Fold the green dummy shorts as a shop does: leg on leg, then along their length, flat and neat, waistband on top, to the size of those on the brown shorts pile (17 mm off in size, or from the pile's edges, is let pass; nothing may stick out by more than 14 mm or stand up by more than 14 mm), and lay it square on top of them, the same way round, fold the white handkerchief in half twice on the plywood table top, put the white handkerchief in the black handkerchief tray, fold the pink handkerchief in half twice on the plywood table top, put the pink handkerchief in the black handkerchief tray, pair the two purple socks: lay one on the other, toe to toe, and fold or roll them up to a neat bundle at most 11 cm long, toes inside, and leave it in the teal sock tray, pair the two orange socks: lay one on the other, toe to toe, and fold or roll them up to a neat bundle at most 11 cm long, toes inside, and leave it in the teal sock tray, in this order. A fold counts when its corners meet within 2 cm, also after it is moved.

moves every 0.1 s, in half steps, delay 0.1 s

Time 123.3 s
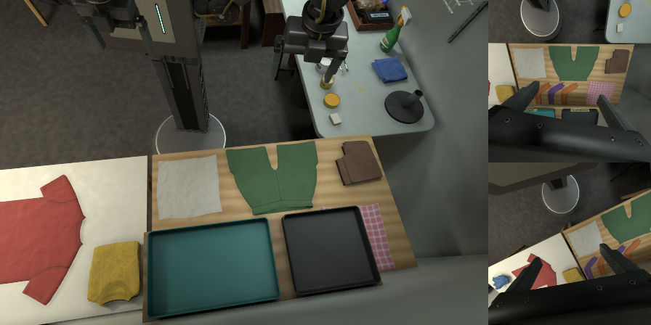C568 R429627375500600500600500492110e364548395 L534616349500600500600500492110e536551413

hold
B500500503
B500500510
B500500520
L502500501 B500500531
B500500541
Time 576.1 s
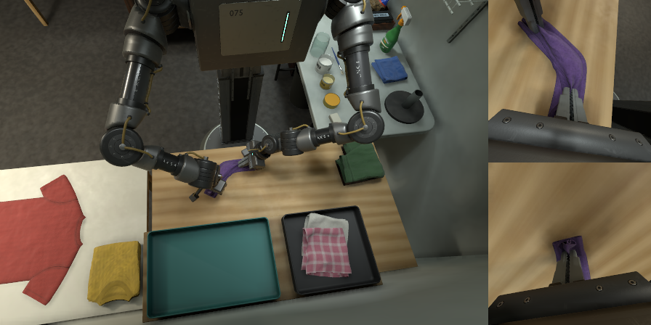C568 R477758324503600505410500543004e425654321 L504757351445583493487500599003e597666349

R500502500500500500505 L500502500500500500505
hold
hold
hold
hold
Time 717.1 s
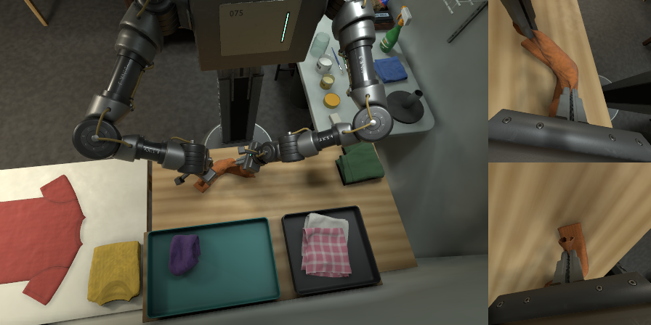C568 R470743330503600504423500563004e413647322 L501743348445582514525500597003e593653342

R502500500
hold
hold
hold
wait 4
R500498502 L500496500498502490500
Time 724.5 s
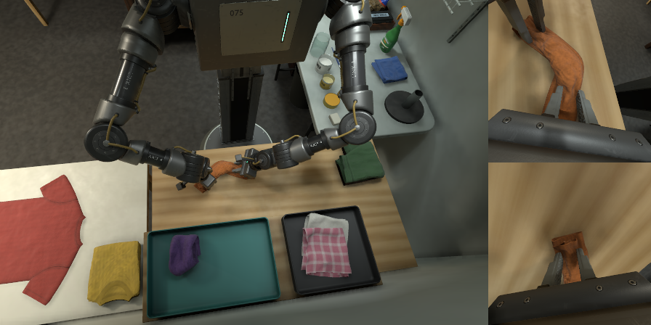C568 R468758330503600505423500563027e414657325 L499757348444582515521497598026e589664346

hold
R500502500500500500507 L501504498500500498507
hold
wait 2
R500498498 L500502500
R500488498 L500492500
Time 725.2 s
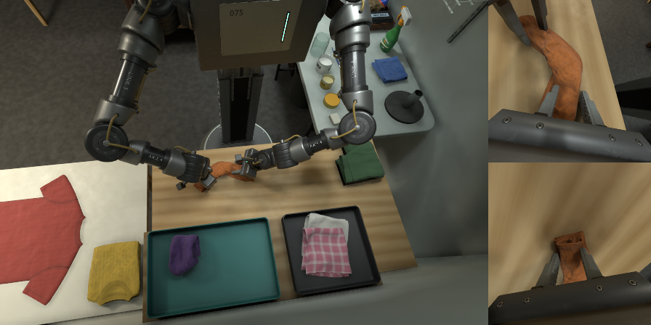C568 R468758330503600505423500563040e414657325 L499757348444582514521497598040e588664346

R502476500 L504478499502500500497
R504464501500496500500 L515464496500502502500
R507456504500492500500 L527456493499504504495
R510452508500490500500e505468486 L535452491498506507500
R512454507498490500500e509468485 L539454492498506507500
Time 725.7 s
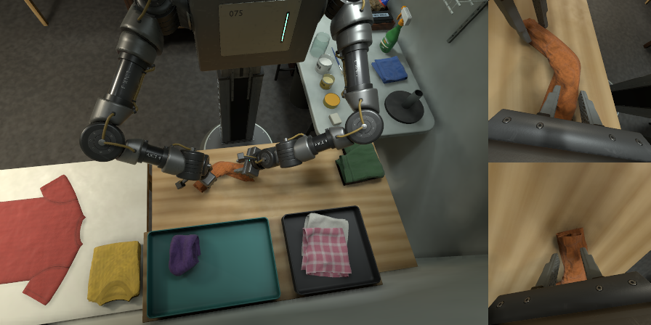C568 R469752330503600505421500561040e413653324 L502751347444581515522497597035e593659344

R520464513500486500500e519476485 L552464487498504507500
R531472517500484500503 L564474484500502506497
R538474521500482500500 L576478481501500506500
R540474521500482500505 L576478482503500505500e564468517
R540476521500482498500 L578478482501500506500e563466519
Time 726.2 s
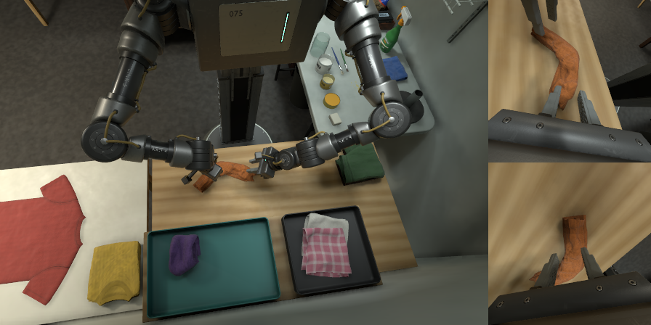C568 R475742334503600504414500551043e419648320 L515742343440578516525500597032e608652346

R540476521500482498500 L574478481501500506500
R538476521500482498500 L574478481501500506500
R536478520500482500500 L570480482501500506497
R524484512500488500500 L546488488
L519496495
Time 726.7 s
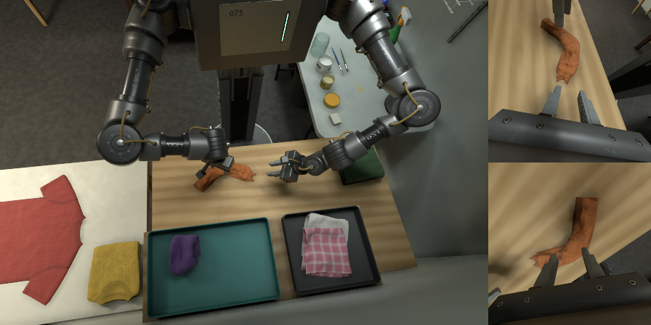C568 R485736339503600504407502537045e430645317 L534736338436575516525500597030e623645352

hold
hold
R498502500
hold
hold
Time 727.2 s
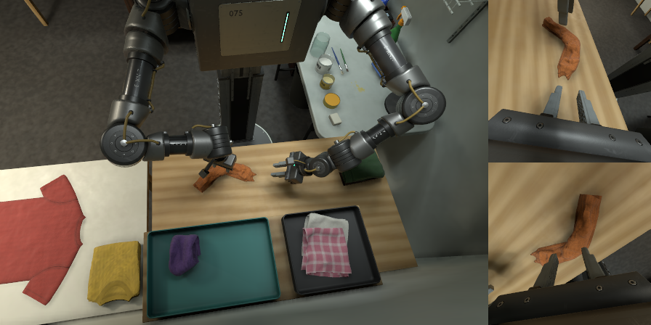C568 R486736339503600504406502535045e431645317 L537736338436575517525500597029e624644352

hold
hold
hold
R515500502499498502503e529486493 L505500497500502502500
R532502504499498502505e557476489 L514500490500504502503
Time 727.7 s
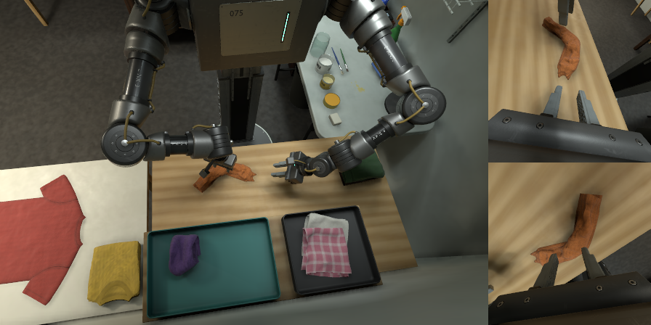C568 R486736339503600504406502535045e431645317 L537736338436575517525500597029e624644352

R551506507497498505500 L525502483500504502500
R560512507498498507503 L532504479501506504504
R562518509498496507500 L535506476501508504500
R560524507498496507500 L537508476501508504500
R557528506497498505500 L537508476
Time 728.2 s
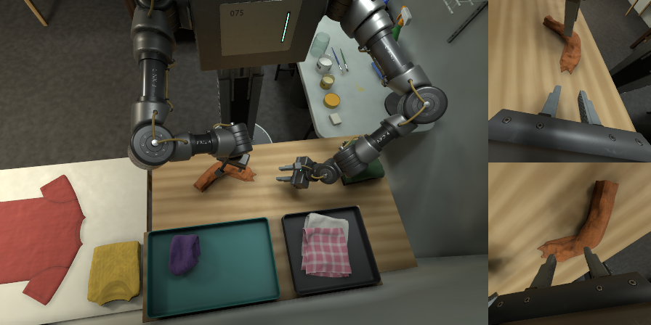C568 R498738341499600503406498533053e449644315 L543736334434573520529500596033e625643352

R554534503 L541510475
R551542497 L545512474
R547546492500498500500 L547514475
R537544491 L540512479
R526534489 L529510484
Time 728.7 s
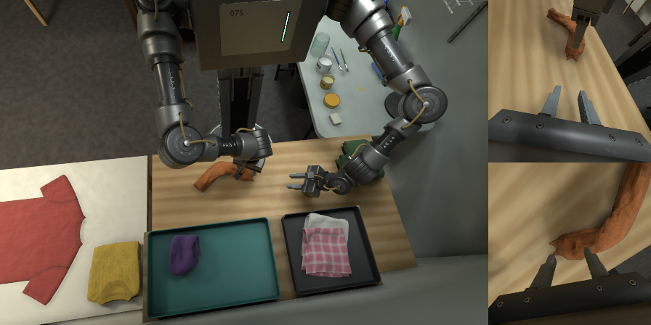C568 R512747341496600502405496531053e464651319 L553739327434572522531500595033e625643353

R513520495 L514504492
L503502497
hold
hold
hold
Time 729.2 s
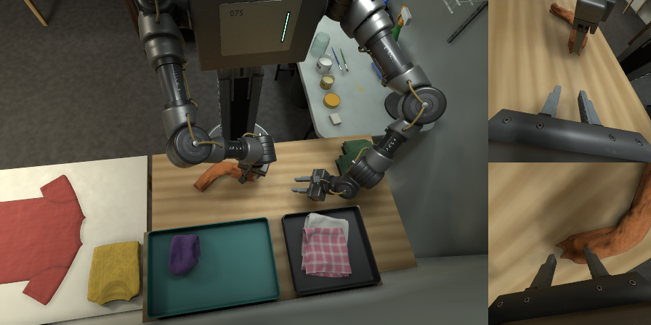C568 R515752339496600502405496531053e467654321 L557741325434572522531500595033e625644353

hold
hold
R502498500 L502498500
hold
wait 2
R502520500
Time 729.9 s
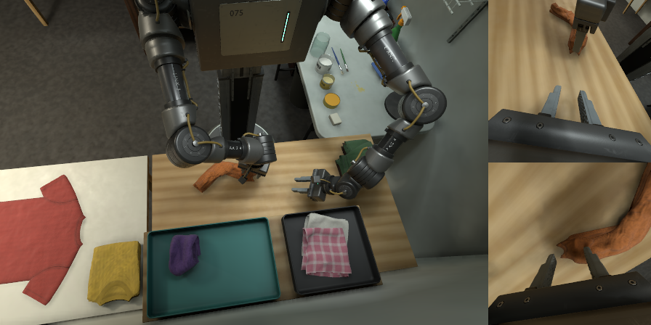C568 R515752339496600502405496531053e468654321 L558740325434572522531500595033e625644353

R502538500
R500538502
R500524500
R500512500
R500504500500500500497
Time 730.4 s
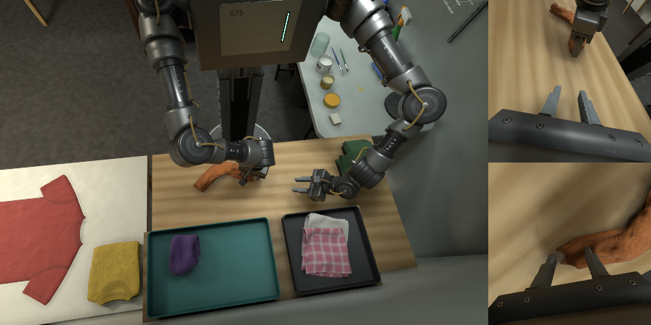C568 R516758339496600502405496531053e468658323 L558740325434572522531500595033e625644353

R498502500
R496504501
R494504501500502500496
R494502501500502500490
R492502502500500500500
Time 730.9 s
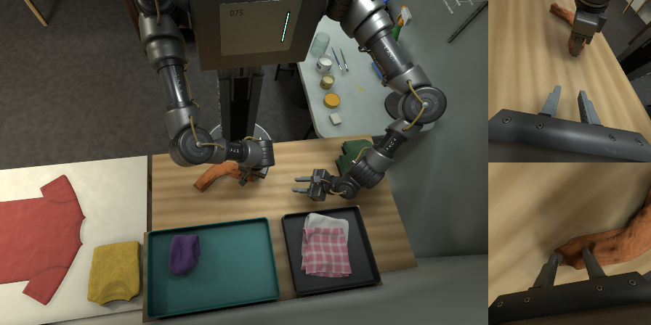C568 R515758339495600502405495531046e468658323 L558740325434572522531500595033e625644353

R492504502500500500496
R492504502
R494504501500500502496e500496498
R492504502e504496499
R494504501500500502496
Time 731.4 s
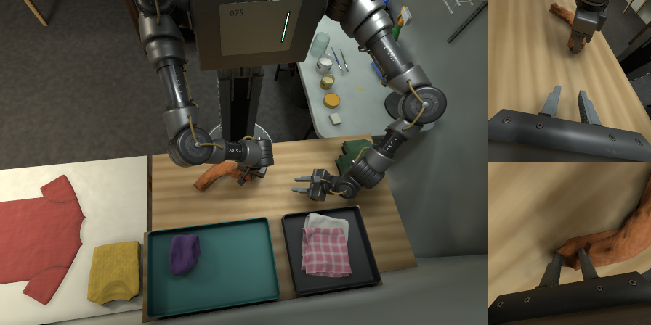C568 R514758340495600502405494531032e468658323 L558740325434572522531500595033e625644353

R492502502
R492504502500500500496
R492504502
R492504502500500502496
hold
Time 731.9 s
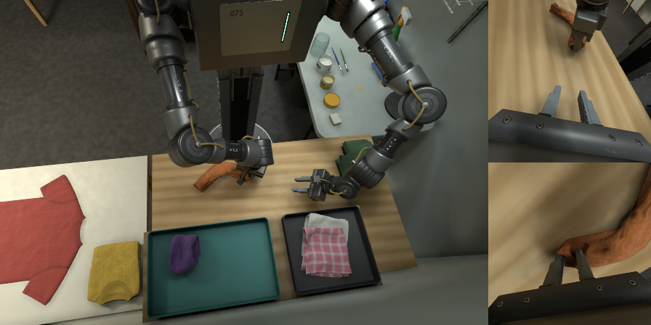C568 R513758340494600502405494531024e468657322 L558740325434572522531500595033e625644353

R494504501500500500496
R492504502
R494504501500500500496
R492504502
R494504501500500500494
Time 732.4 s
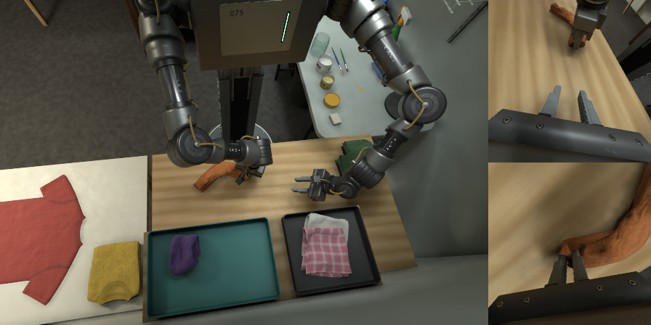C568 R512758341493600502405493531012e467657322 L558740325434572522531500595033e625644353

R490504502500500500494
R493504504
hold
hold
R496504501502500500490
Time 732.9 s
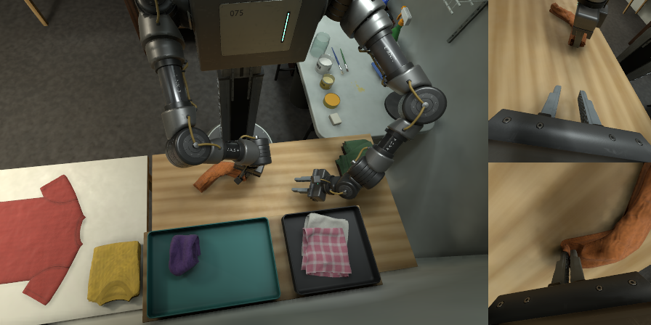C568 R510758341493600502405493531005e466657322 L558740325434572522531500595033e625644353

hold
hold
hold
R496498501499500496500 L496502501
R496492501496500493500 L492502502
